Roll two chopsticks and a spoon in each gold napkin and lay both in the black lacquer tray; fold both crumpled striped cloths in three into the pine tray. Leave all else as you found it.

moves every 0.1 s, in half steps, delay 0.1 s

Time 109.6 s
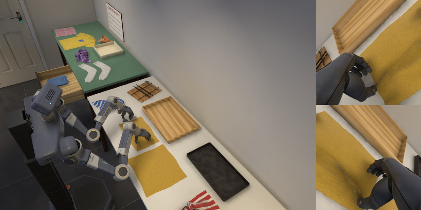C541 R470826523492600494579510561068t515507624i521588625m504591625r488593622l472591609e445797435 L438827579491600496408490462034t515478624i521428625m504428625r487427621l472426609e387799509

R525500506503502496500t500510500i500489500m500488500r500488500 L522500512503498496500
R529500507503504496500t500502500i500495500m500489500r500488500l500493499 L524500512503498496500
R529500507503504496500t500501500i500497500m500495500r500495500 L526502513501496496500
R532500505503504496500t500502500m500497500r500496500 L528502513501496496500
R532502505503504496500t500499500i500500501m500501500 L530502515503496494500
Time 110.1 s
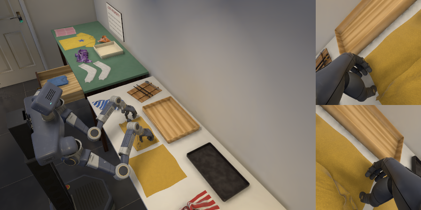C541 R478827525495600496581507559040t515518624i521573625m504574625r488575622l472576609e445797437 L446827583494600497409493459035t515478624i521428625m504428625r487427621l472425609e389797512

R531502507503502496500t501508499i500495500m500497500 L528502513
R529502507503502496500t500502500i500499500m500499500 L528502513503498496500
R529502507503504496500t501509499i500495499m500497500 L526502515503496496500
R527502507503504496500t500498501i500502500m500500501e505490509 L524502512501496496500
R525502506503502496500 L523502510501498496500
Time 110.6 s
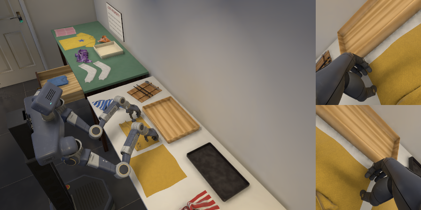C541 R487828527497600499582503556032t515524624i521570625m504572625r488573622l472575609e446796439 L454829586497600499410497456035t515478624i521428625m504428625r487427621l472425609e391796516

R521502506501502496500m500501500 L519502509503498496500
R517504505501502496500 L515504509503498496500
R513502506 L511504508
R510504504 L507504505
R506506503 L506506503
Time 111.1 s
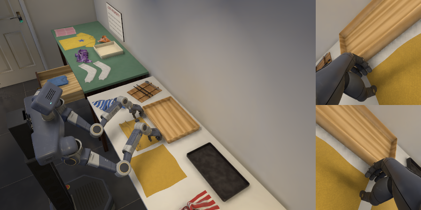C541 R494829528500600500583500555036t515522625i521572625m504572625r488573622l472575609e447795441 L460830589499600500411500455035t515478624i521428625m504428625r487427621l472425609e392796518

R502508502 L502508502
R502512502 L500512502e502498500
R502514502 L500514500
R502516502 L500514500
R500514502 L498514502
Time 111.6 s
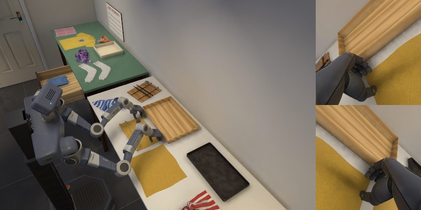C541 R495832529500600500583500555036t515522625i521572625m504572625r488573622l472575609e446796442 L461833590500600500411500455035t515478624i521428625m504428625r487427621l472425609e392796519

R498512502 L498510502
R498506500 L500506500
R498502500
L498502500
Rt499500500 Li499499500
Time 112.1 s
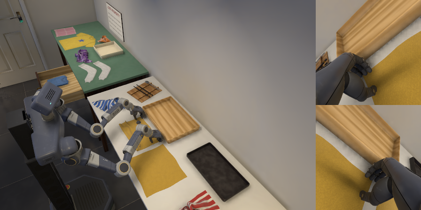C541 R496835529500600500583500555036t515522625i521572625m504572625r488573622l472575609e446797442 L461835590500600500411500455034t515478624i521429625m504428625r487427621l472425609e391797519

hold
Rt500505500i500496500m500496500r500496500l500495500 Lt500497500i500503500m500504500r500504500l500504500
Rt500506500i500495500m500495500r500495500 Lt500496500i500504500r500505500l500505500
Ri500495500m500495500r500495500l500495500 Lm500504500r500505500l500505500
Rt500506500i500495500m500495500r500495500l500495500 Lt500497500i500504500m500504500r500505500l500505500
Rt500506500i500495500m500495500r500495500l500495500 Lt500497500i500504500m500504500r500505500l500505500
Rt500506500i500495500m500495500r500495500l500495500 Li500504500m500504500r500505500l500505500
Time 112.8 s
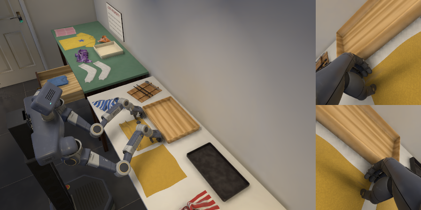C541 R496835529500600500583500555025t515527625i521566626m504566625r488567622l472569609e446797442 L461835590500600500411500455026t515474624i521432625m504433625r487433621l472431609e391797519

Rt500506500i500494500m500495500r500495500l500495500 Lt500497500i500504500m500504500r500505500l500505500
Rt500506500i500494500m500495500r500495500l500495500 Lt500497500i500504500m500504500r500505500l500505500
Rt500506500i500494500m500495500r500495500l500495500 Lt500496500i500504500m500504500r500505500l500505500
Rt500507499i500494500m500495500r500495500l500495500 Lt500496500i500504500m500504500r500505500l500505500
Rt500507499i500494500m500495500r500495500l500495500 Lt500496500i500504500m500504500r500505500l500506500
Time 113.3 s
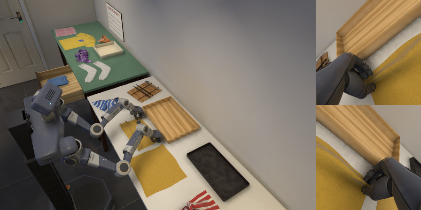C541 R495835529500600500583500555009t515535625i521557626m504558625r488559622l472560609e446797442 L461835590500600500411500455016t515471624i521439625m504440625r487441622l472440609e391797519

Rt500506500i500493500m500495500r500495500l501495500 Lt500496500i500504500m500504500r500505500l501506500
Rt500505500i500493499m500495500r500495500l501495500 Lt500496500i500504500m500504500r500505500l501506500
Rt500506500m500495500r500495500l500495500 Lt500496500i500504500m500504500r500505500l500506500
Rt500503499i499496498m500494499r500494500l500495500 Lt500495500i500504500m500504500r500506500
Rt500506498i499494498m500498499 Lt500495500i500504500m500505500
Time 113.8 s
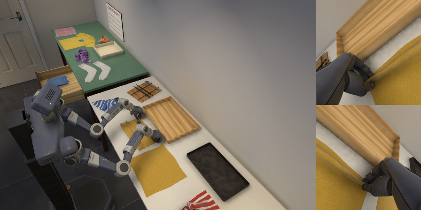C541 R496835529500600500583500555000t515540626i522553626m504552626r488551622l472553609e446797442 L461835590500600500411500455005t515465624i521445625m504446625r487449622l472449610e391797519

Rt501511496i499491497m500497498 Lt500495500i500505500m500505500
Rt501514495i499490497m500497498 Lt500494500i500505499m500505500
Lt500497500i500505499m500502500
R498502500500502500500t501514495 Lt500491498i500505499m500502499
Lt500486496i499508498m500504498
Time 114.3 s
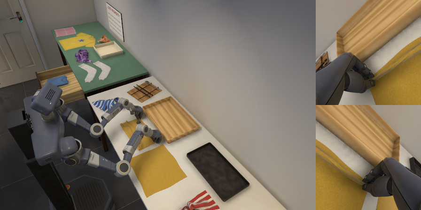C541 R496835529500600500583500555000t515540625i522552626m504551626r488547622l472549609e446797442 L461835590500600500411500455000t516463626i521448626m504451626r487453622l472451609e391797519

Lt500485495i499508497
hold
Li499508497m500504498
Lt500485495
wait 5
Rt502522491i498486494m501495497 Lt501477491i499512495m501506497
Rt504533484i497480491m501492495 Lt503466484i498518492m501509495
R496496497t505538480i497478489m501490494 L494498499500498498500t504461480i498521490m501510494
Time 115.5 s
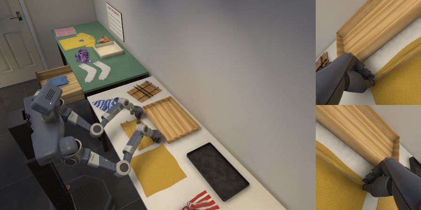C541 R496835529500600500584500555000t515540625i521552626m504551626r488547622l472549609e446797442 L461835590500600500411500455000t516463625i521450625m504452625r487453622l472451609e391797519

R494490497500500498500 L492492499
R493478495503500496500 L490480496501500496500
R489470494503500494500 L487468494503502494500
R485464491503500494500e503492484 L483464491503500494500
R483462491505500495500e503490482 L481464491503500494500
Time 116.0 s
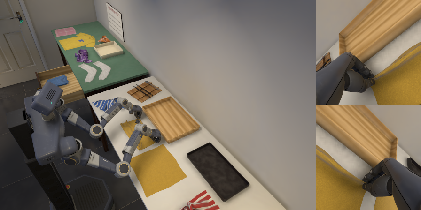C541 R494831529502600501584497555000t515541625i523552626m504551625r488547622l472549609e446797440 L460831589503600501411503455000t516461625i521449626m505453625r487453622l472451609e391797517

R481464491505500495500 L481464491503500492500
R481468491503500492500 L479468490503500492500
R478470488503500492500 L475472490503500494500
R474472485503500494500 L474472487503500494500
R470472483505500493500 L469472482503500492500
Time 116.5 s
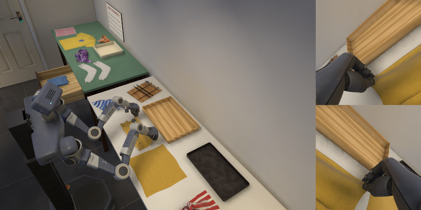C541 R490822526509599505583490554000t515541625i523552626m504551625r488547622l472549609e445796435 L455822586509600504411510455000t516461625i521448626m505453625r487453622l472451609e389797512

R467472480505500493500 L465474480506500491500e485506471
R461474479505500493500 L461474479506500491500
R457476476503500492500 L459474479503500492500
R457478476506500491500e489508472 L457478478503500492500
R459480477506500491500 L457482480503500492500
